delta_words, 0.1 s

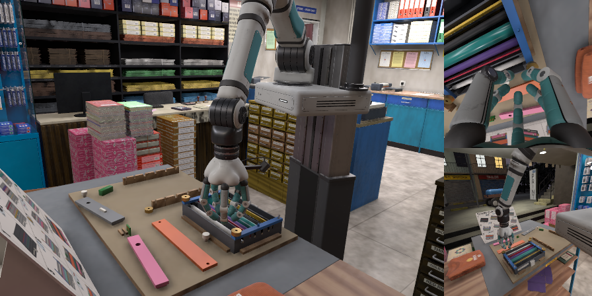R 16 379 733, 0 100 0, -64 0 -77, 33, tips 0 -25 147, 23 -8 147, 14 20 147, -14 20 147, -23 -7 146. Base. Camera 485, 1 27 96, 100 -2 0

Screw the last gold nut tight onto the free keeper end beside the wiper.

R left 42 up 2 away 33 ccw 19 open 1t500500500i500500500m500500500r500500501l500500500 B500500500
